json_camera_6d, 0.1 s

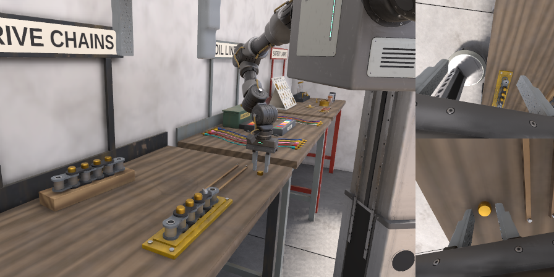R 203 114 1234, -3 97 25, -89 -14 44, 35. L -51 -104 362, -2 97 25, -83 -16 53, 110. Base. Camera 440, 3 -97 -25
{"right": {"position": [0.203, 0.114, 1.234], "rotation": [-0.458, 0.210, -0.864, -0.888, -0.139, 0.438], "gripper": 0.035}, "left": {"position": [-0.051, -0.104, 0.362], "rotation": [-0.556, 0.198, -0.807, -0.831, -0.161, 0.533], "gripper": 0.110}, "base": [0.000, 0.000, 0.000]}

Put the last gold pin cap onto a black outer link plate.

{"right": {"position": [0.203, 0.123, 1.237], "rotation": [-0.458, 0.210, -0.864, -0.889, -0.139, 0.437], "gripper": 0.035}, "left": {"position": [-0.052, -0.104, 0.362], "rotation": [-0.556, 0.198, -0.807, -0.831, -0.161, 0.533], "gripper": 0.110}, "base": [0.000, 0.000, 0.000]}
